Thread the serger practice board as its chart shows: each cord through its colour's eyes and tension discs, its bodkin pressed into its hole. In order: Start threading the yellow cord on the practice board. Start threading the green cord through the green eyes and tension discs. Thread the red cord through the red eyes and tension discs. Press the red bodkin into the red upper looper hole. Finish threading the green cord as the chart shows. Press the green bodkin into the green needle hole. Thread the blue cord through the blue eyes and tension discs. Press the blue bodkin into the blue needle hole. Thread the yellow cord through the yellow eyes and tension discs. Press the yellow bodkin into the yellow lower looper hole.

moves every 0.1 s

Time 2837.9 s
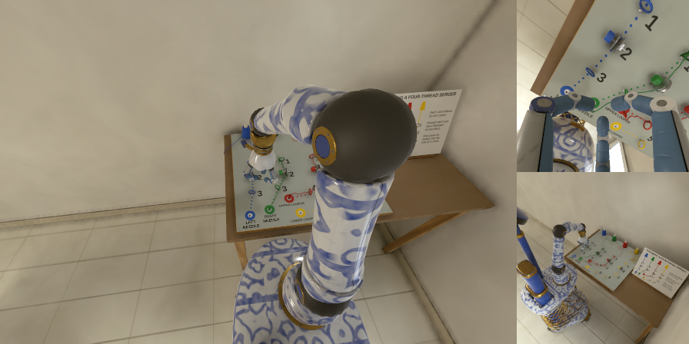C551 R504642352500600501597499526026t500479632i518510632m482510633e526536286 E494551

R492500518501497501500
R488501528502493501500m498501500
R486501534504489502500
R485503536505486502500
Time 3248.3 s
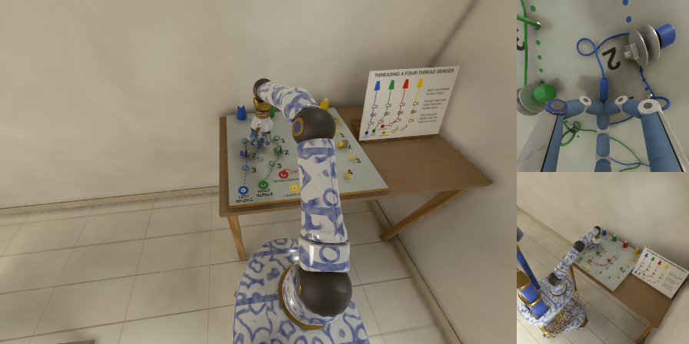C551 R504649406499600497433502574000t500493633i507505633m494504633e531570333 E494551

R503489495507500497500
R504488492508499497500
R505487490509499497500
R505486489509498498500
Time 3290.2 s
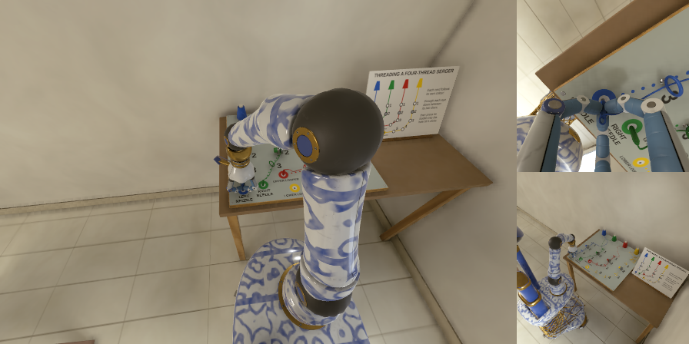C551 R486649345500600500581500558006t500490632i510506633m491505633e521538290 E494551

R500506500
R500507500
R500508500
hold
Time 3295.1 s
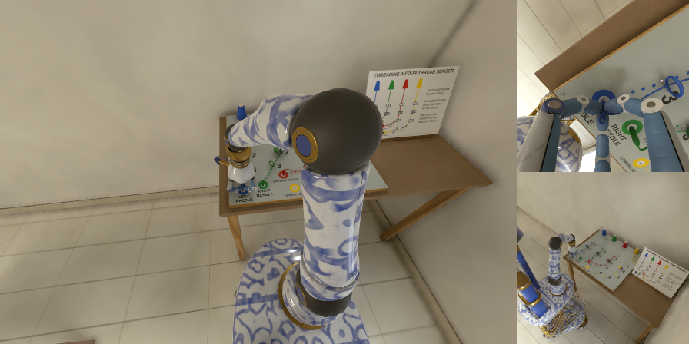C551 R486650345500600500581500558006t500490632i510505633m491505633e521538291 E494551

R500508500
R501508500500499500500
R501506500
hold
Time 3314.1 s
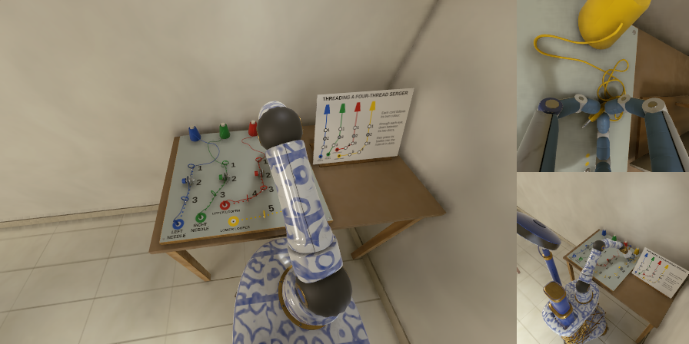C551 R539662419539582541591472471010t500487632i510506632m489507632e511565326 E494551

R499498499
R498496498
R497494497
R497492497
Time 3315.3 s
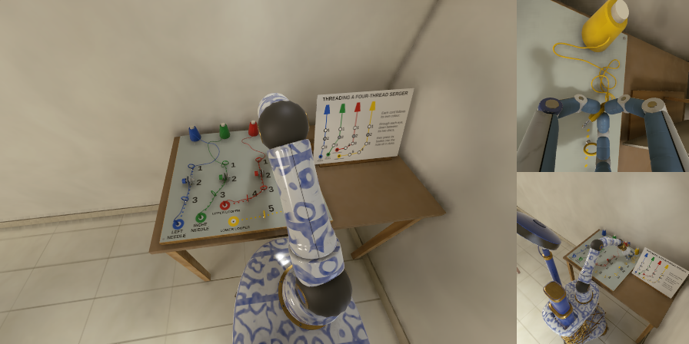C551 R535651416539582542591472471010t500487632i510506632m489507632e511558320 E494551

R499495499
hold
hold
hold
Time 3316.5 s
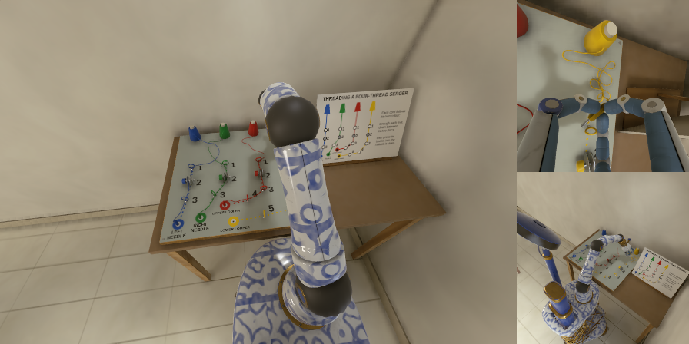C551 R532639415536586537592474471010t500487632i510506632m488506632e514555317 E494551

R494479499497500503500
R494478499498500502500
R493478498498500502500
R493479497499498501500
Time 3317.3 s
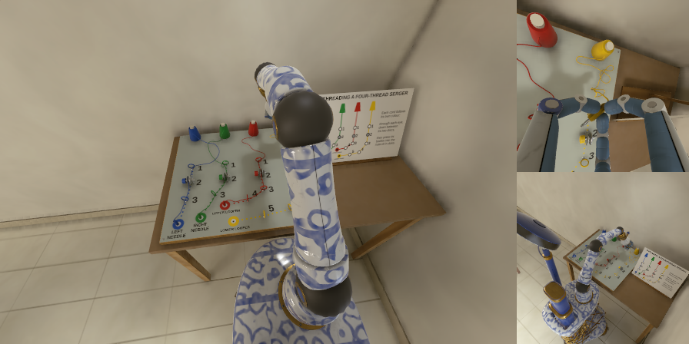C551 R525621413530588537595476479010t500487632i510506632m488506632e517550312 E494551

R491480497500496500500
R491480497500496500500
R490480496500496500500
R489481496500496500500
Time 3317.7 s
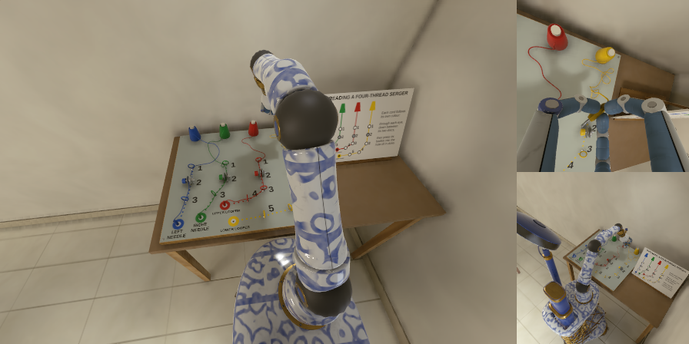C551 R521612412528588539596476485010t500487632i510506632m488506632e517547308 E494551

R490481496500496500500
R490481496500496500500
R489481495499495500500
R488481495500495500500
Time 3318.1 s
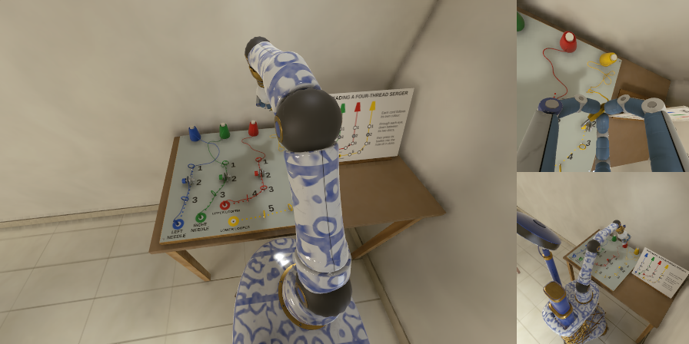C551 R516604410525588540597476491010t500487632i510506632m488506632e518546306 E494551

R488481495500495500500
R488482495500494500500
R488483496500494500500
R488482495500494500500
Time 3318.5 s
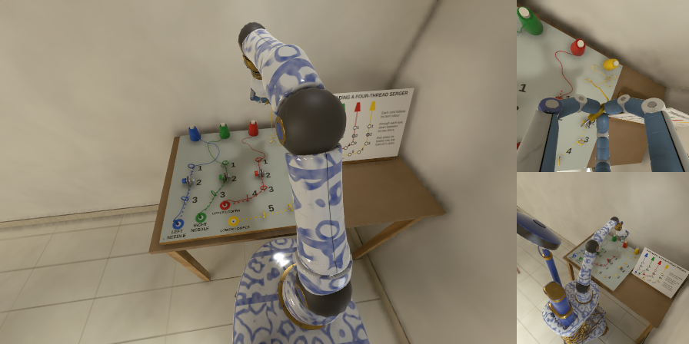C551 R511596408522588543597476500010t500487632i510506632m488506632e518544303 E494551

R488483495500494500500
R488483495500494500500
R489484495500495500500
R490486496500496500500
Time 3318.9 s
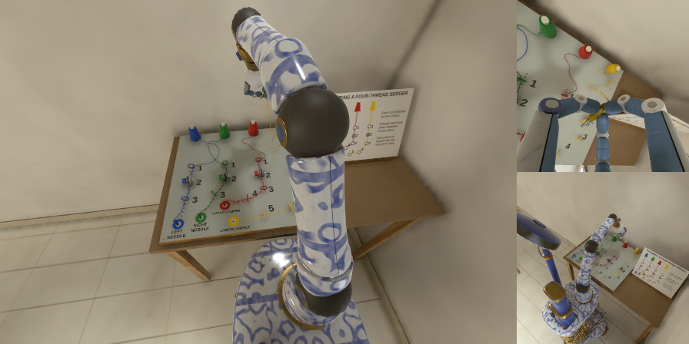C551 R505589406518588544597476508010t500487632i510506632m488506632e518543301 E494551

R491488496500496500500
R492490497499496500500
R493491497500497500500
R496495498500498500500
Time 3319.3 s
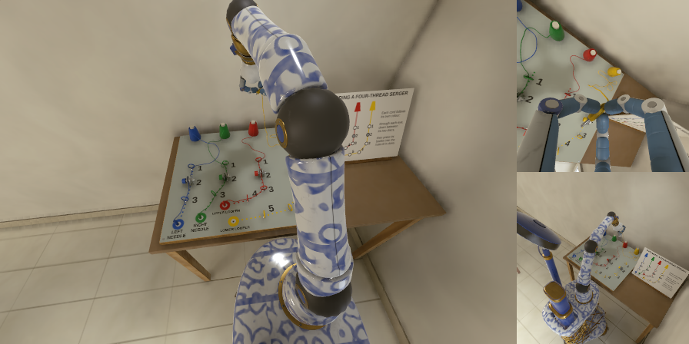C551 R502585404516588545596476513010t500487632i510506632m488506632e517543300 E494551

hold
hold
hold
hold
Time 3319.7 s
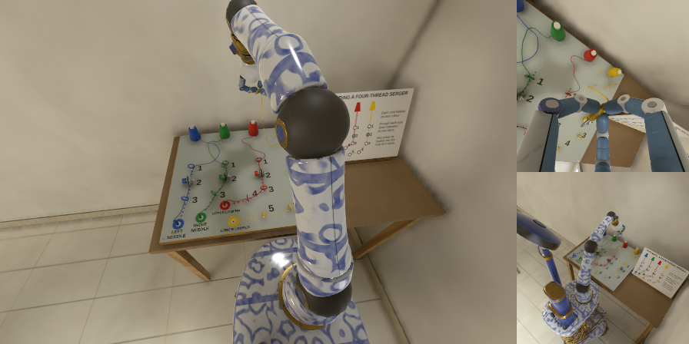C551 R502585404516588545596476513010t500487632i510506632m488506632e517543300 E494551

hold
hold
hold
hold
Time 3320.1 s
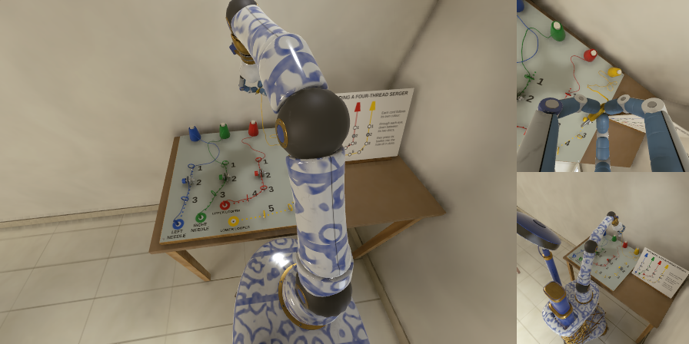C551 R502585404516588545596476513010t500487632i510506632m488506632e517543300 E494551

hold
hold
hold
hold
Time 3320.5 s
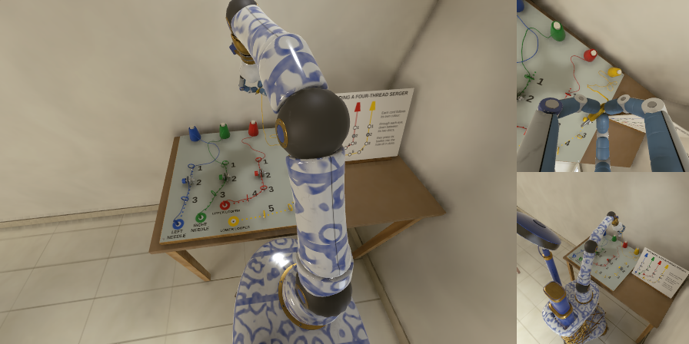C551 R502585404516588545596476513010t500487632i510506632m488506632e517543300 E494551

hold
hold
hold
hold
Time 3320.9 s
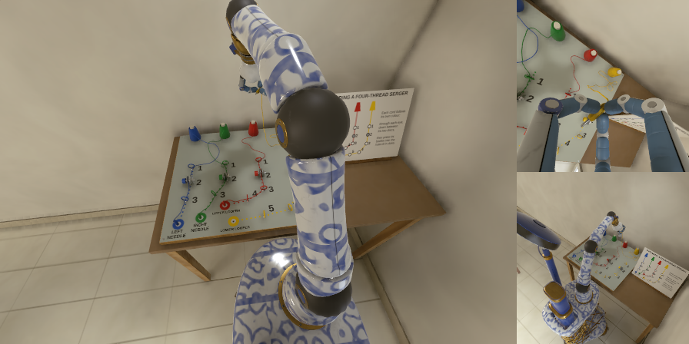C551 R502585404516588545596476513010t500487632i510506632m488506632e517543300 E494551

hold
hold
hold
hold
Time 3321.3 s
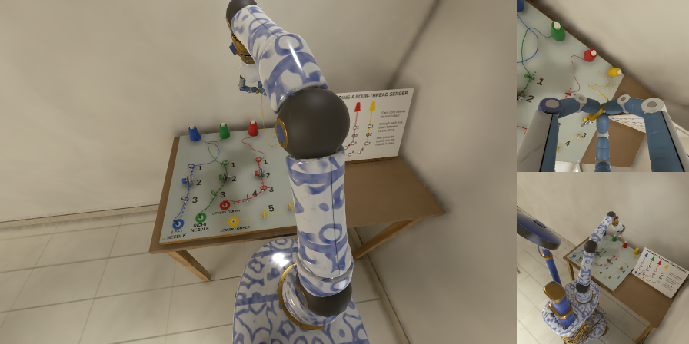C551 R502585404516588545596476513010t500487632i510506632m488506632e517543300 E494551

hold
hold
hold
R496501503500497500500
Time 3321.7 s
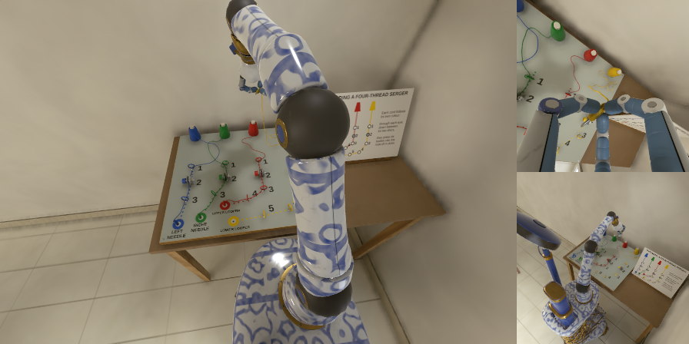C551 R502585404515588545596476514010t500487632i510506632m488506632e517543300 E494551

R492502505500495500500
R489503506500493500500
R488503506500492500500
R486504506500491500500
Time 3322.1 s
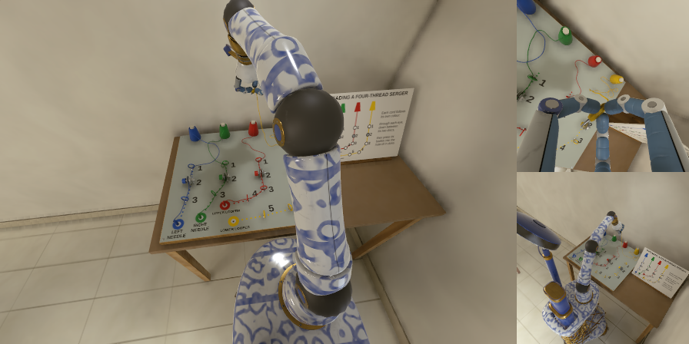C551 R497586407511588546594476524010t500487632i510506632m488506632e517544302 E494551

R484505508500489501500
R484506508501488501500
R483507508501488500500
R482508508500487500500
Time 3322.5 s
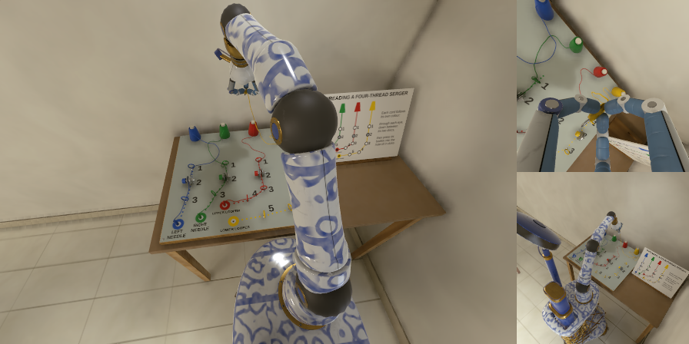C551 R489589411502588548588476541010t500487632i510506632m488506632e516546306 E494551

R482509508500487500500
R483510507500487500500
R483511506500487501500
R484512505500487501500
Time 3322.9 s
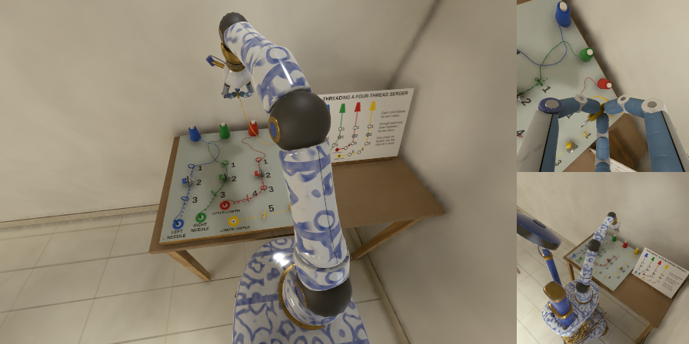C551 R481594414492588546578476558010t500487632i510506632m488506632e516549310 E494551

R485513504501487500500
R485514503501488500500
R485515502500487501500
R487516501500487501500
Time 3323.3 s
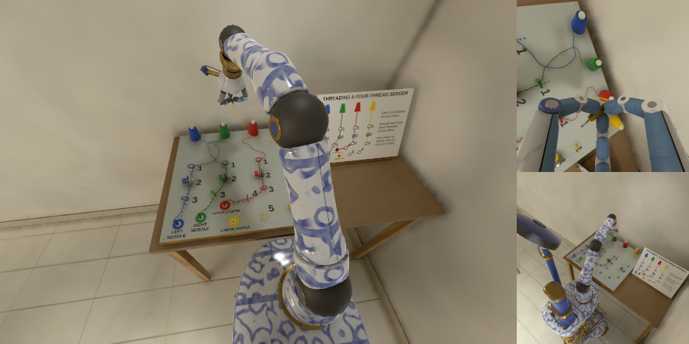C551 R474600415483588544566476572010t500487632i510506632m488506632e516550312 E494551

R487516500500488500500
R488517499500488500500
R489518499500488500500
R490518498500488501500
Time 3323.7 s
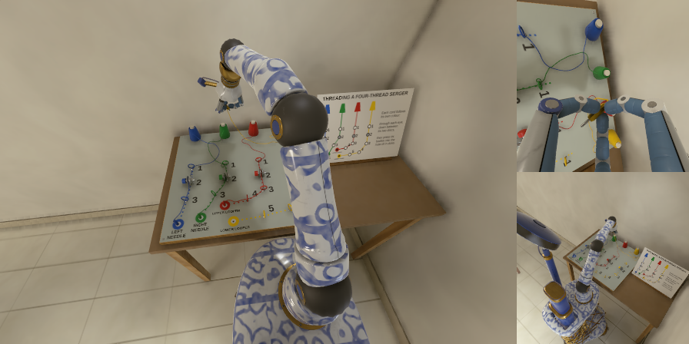C551 R468608415476588541551476582010t500487632i510506632m488506632e517552315 E494551

R490518496500488501500
R491519495500488500500
R492519495500488500500
R493519495500487500500
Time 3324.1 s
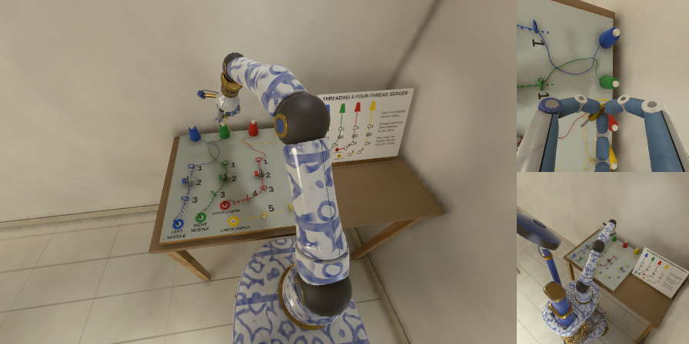C551 R464617412469588535535476591010t500487632i510506632m488506632e519554317 E494551

R494519494500487500500e510505508
R496519493500487501500
R498520493500487501500
R499520493500487500500
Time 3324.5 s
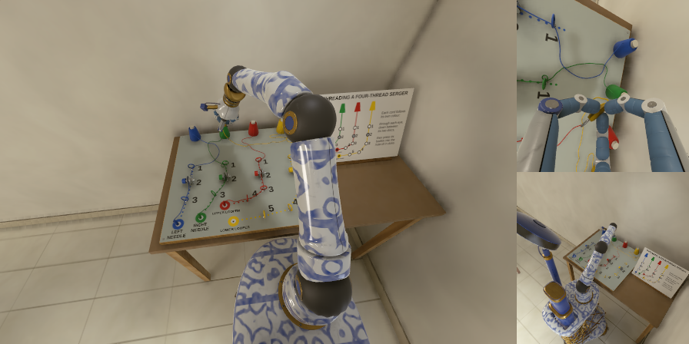C551 R462626409462588529517476596010t500487632i510506632m488506632e523556320 E494551

R500520494500486500500
R503520494500486500500
R506519494500486500500
R509518495500486500500
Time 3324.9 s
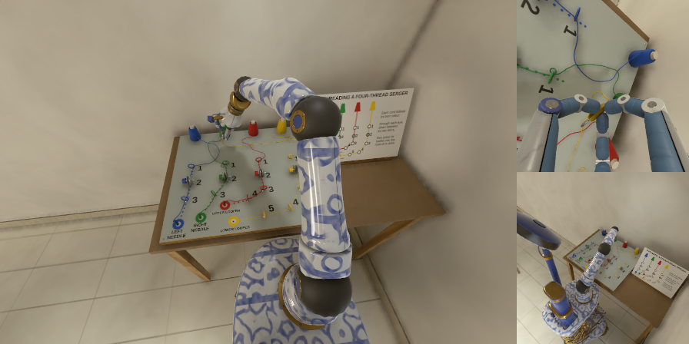C551 R464634406457588520496476597010t500487632i510506632m488506632e527559324 E494551

R512518497500487500500
R515516498500488500500
R517514499500488500500
R518513500499489500500
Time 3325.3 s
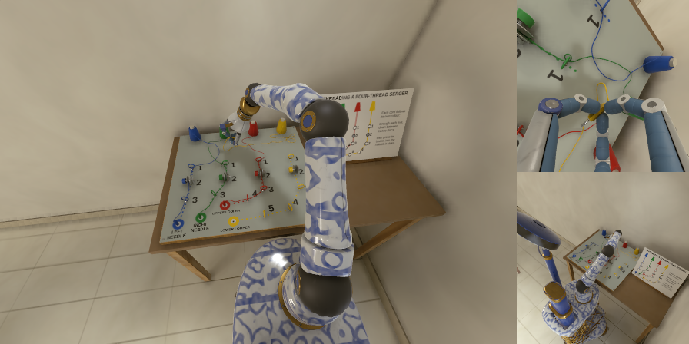C551 R470641405454588512478476594010t500487632i510506632m488506632e533563328 E494551

R519512500499490500500
R520510501500490500500
R520509501500489500500
R520509502500490500500
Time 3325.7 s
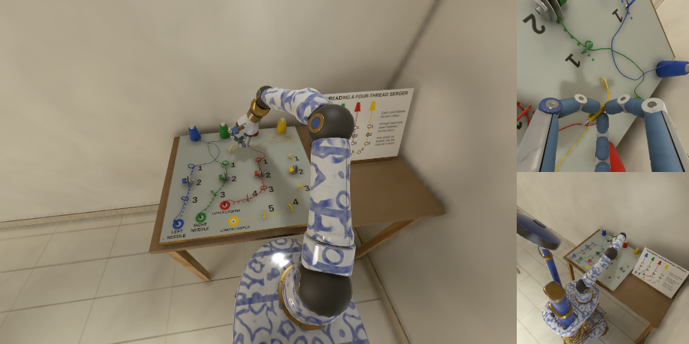C551 R479646405453588504463476590010t500487632i510506632m488506632e539567331 E494551

R521508503500491500500
R521507502500492500500
R521506503500494500500
R520506502500495500500
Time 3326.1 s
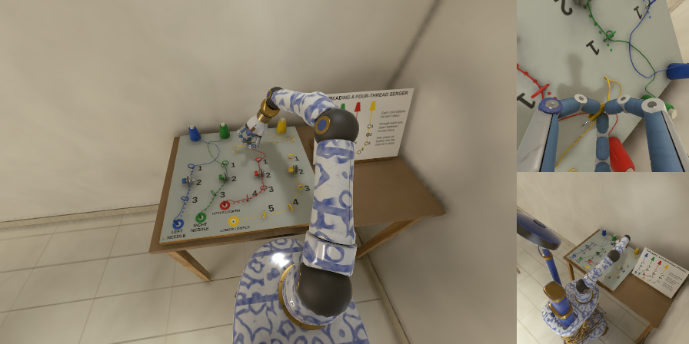C551 R488649406452588499454476585010t500487632i510506632m488506632e544571333 E494551

R521506503500495499500
R521505503500495499500
R519504503500495500500
R517503503500496500500
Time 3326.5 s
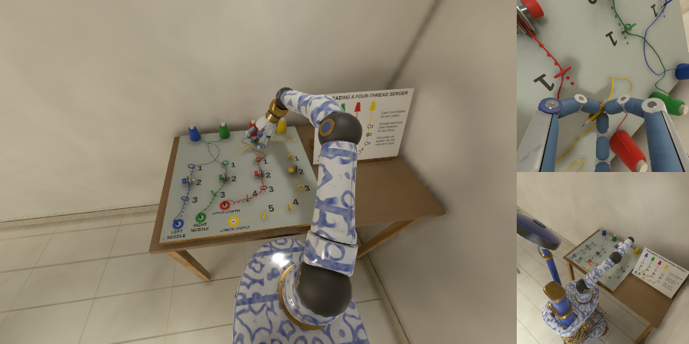C551 R496651407453588495447476581010t500487632i510506632m488506632e548575335 E494551

R515503502499496500500
R513503502500497500500
R511502502500498500500
R506501501500498499500
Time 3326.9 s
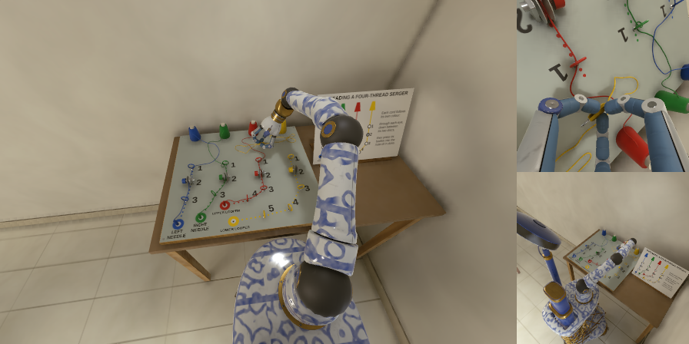C551 R502652408453588493444476579010t500487632i510506632m488506632e550577336 E494551

hold
R500500500500500500500
hold
hold
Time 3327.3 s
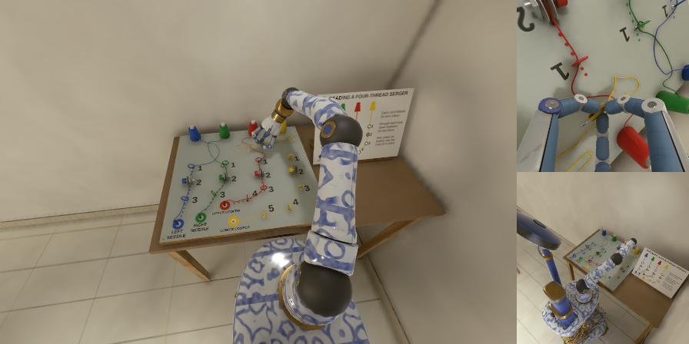C551 R502652408453588493443476579010t500487632i510506632m488506632e550578336 E494551

hold
R503501500
R506503501500500501500
R508504502500499501500
R510505502500499502500
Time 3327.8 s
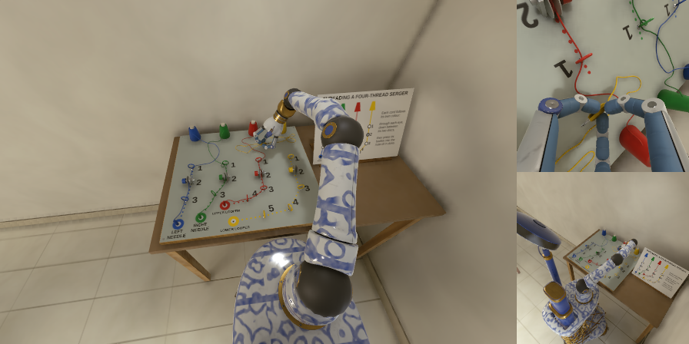C551 R504653409452588492443476578010t500487632i510506632m488506632e551579336 E494551

R511506501
R512506501500499502500
R512507502
R512508502499499502500
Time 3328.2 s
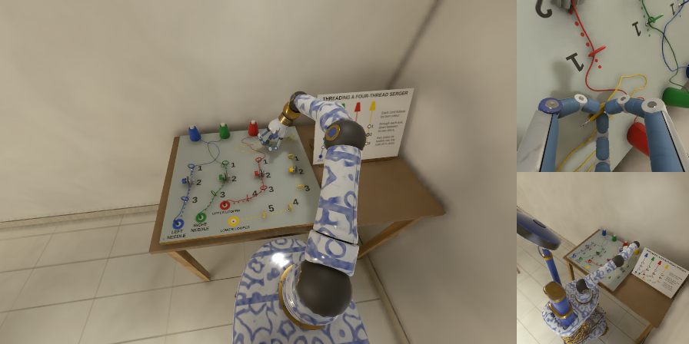C551 R509656409450586492443474578010t500487632i510506632m488506632e554582337 E494551

R511508502
R510507502500499501500
R509507502500499501500
R507507501
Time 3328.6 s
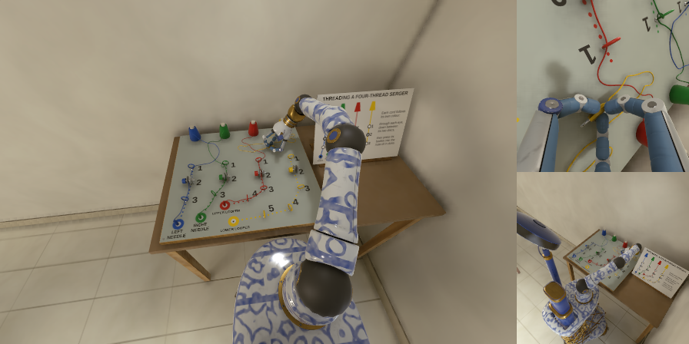C551 R514659410448585490442474577010t500487632i510506632m488506632e556586338 E494551

R505506501500500501500
R503505500
hold
hold
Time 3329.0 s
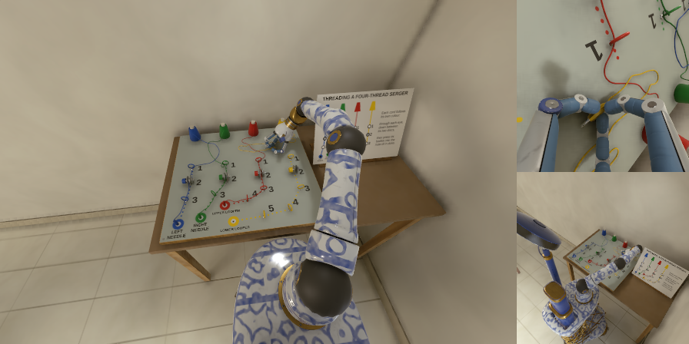C551 R515662410447584490442473577010t500487632i510506632m488506632e557588338 E494551

hold
R500501500
R500502500
R500502500
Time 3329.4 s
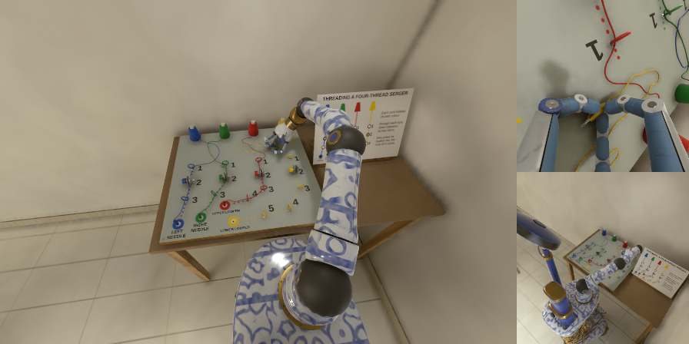C551 R515662410447584490442473577010t500487632i510506632m488506632e557588338 E494551

R500502500
hold
hold
hold
R500500500
R500501500
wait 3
Rt500501500m501499499
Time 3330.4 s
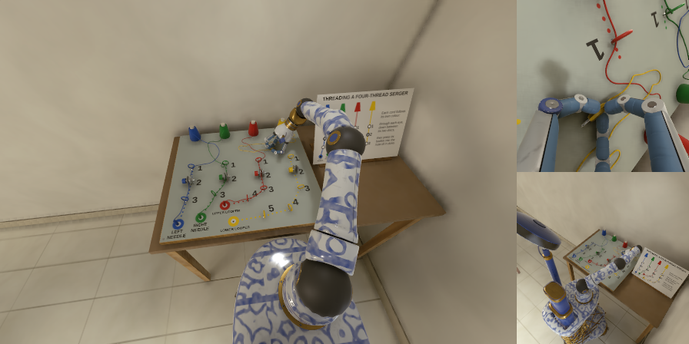C551 R515663410448585490442473577010t500487632i510506632m488506632e557588339 E494551

Rt500500501m500499500
Rt500499500i501501500m499500500
hold
Rm499500500
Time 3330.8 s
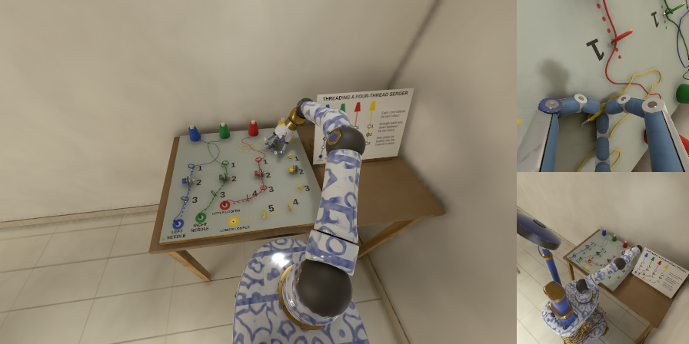C551 R515663410448585490442473577011t500487632i510506632m487507632e557588339 E494551

Rt500499500
Rm499500500
hold
Rt500499500
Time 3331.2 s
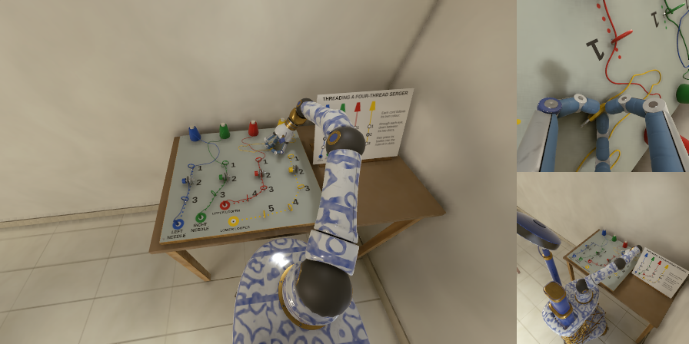C551 R515663410448585490442473577011t500486632i511506632m487507632e557588339 E494551

hold
Rm499500500
Rt500499501
hold
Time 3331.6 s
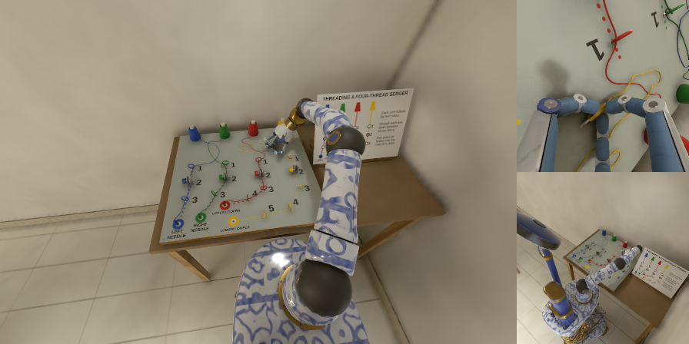C551 R515663410448585490442473577012t500486632i511506632m487507632e557588339 E494551

hold
hold
Rt500496500i502501500m498501500
Rm497501500
Rt500496501
